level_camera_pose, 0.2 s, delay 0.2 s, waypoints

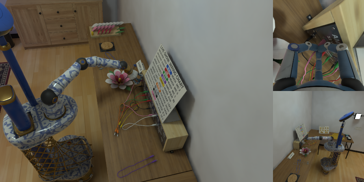R 98 1301 1310, 59 80 12, 55 -30 -78, 0, tips 0 -9 133, 5 3 130, -7 6 134. Base. Camera 1430, 4 74 67, 100 -5 0
R524825578559580512555470422000t500500500i500500500m500500500 B500500500

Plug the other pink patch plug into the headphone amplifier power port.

R527825578560579513556470422000t500512492i490495493m515490487
